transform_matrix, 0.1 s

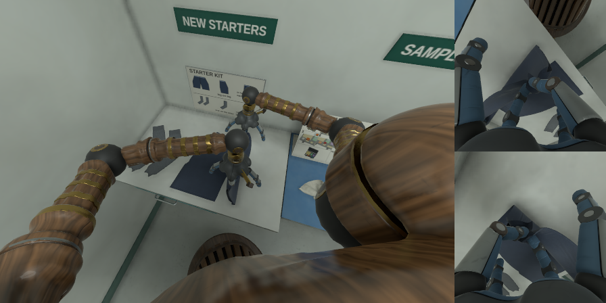R 663 -372 953, 0 1 -100, -77 63 1, 1, tips 0 -18 175, 115 0 177, 1 2 173, -116 0 177. L 396 -185 1021, -1 -1 -100, -77 63 0, 0, tips 0 9 179, 116 0 177, -1 -11 180, -116 0 177. Base. Head -22 56. Camera 104 -30 1737, 51 -21 -83, -38 -93 0
right matrix: -0.633 -0.774 -0.002 0.663 -0.774 0.633 0.008 -0.372 -0.005 0.007 -1.000 0.953; gripper: 0.001; thumb: 0.000 -0.018 0.175; index: 0.115 0.000 0.177; middle: 0.001 0.002 0.173; ring: -0.116 0.000 0.177
left matrix: -0.632 -0.775 -0.005 0.396 -0.775 0.632 -0.010 -0.185 0.011 -0.002 -1.000 1.021; gripper: 0.000; thumb: 0.000 0.009 0.179; index: 0.116 0.000 0.177; middle: -0.001 -0.011 0.180; ring: -0.116 0.000 0.177
base: 0.000 0.000 0.000
head: -0.385 0.979

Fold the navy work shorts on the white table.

right matrix: -0.632 -0.775 -0.001 0.666 -0.775 0.632 0.010 -0.369 -0.007 0.007 -1.000 0.954; gripper: 0.000; thumb: 0.000 0.003 0.162; index: 0.116 0.000 0.177; middle: 0.000 -0.027 0.148
left matrix: -0.632 -0.775 -0.005 0.400 -0.775 0.632 -0.005 -0.179 0.007 0.001 -1.000 1.022; thumb: 0.000 -0.021 0.157; middle: 0.000 0.032 0.143
